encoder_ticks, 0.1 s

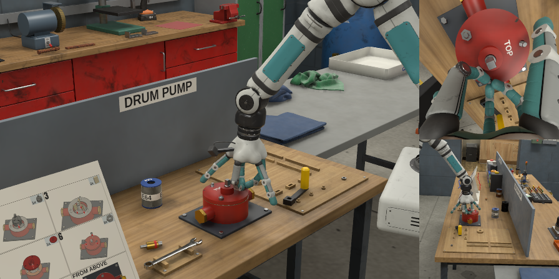R joints 1 27 116 2 33 93, 550 1 916, 8 2 -100, -9 -100 -3, 9, tips 0 -11 133, 104 -34 137, 8 9 133, -7 11 133, -105 -34 136. Torso joints 701. Base. Camera -1 1384 1613, 40 -85 -35, -91 -42 -1
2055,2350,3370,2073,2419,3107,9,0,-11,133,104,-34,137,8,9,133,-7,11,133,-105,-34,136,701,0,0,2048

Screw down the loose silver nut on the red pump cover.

2050,2350,3370,2058,2418,3215,0,0,-4,128,98,-32,141,1,5,128,-4,4,128,-100,-32,140,701,0,0,2048
